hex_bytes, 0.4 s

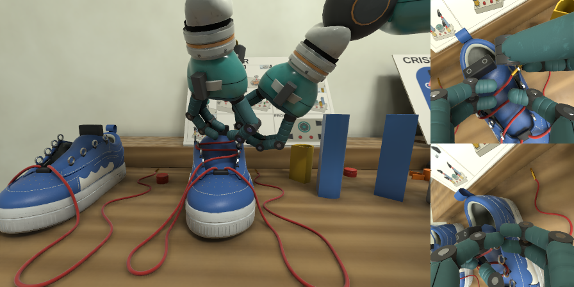R 62 54 360, -45 75 49, 76 61 -23, 0, tips 0 -7 129, 12 5 130, -12 6 130. L 17 46 333, 14 81 56, 83 21 -52, 13, tips 0 16 130, 12 -14 131, -12 -14 131. Base. Head 0 10. Camera 157, 0 17 98, 100 0 0

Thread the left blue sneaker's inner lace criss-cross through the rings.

80580F80079C89F836FFF8008008008008008008008008007E57D27FD8339828EAE55800800800800800800800800800800800800800800
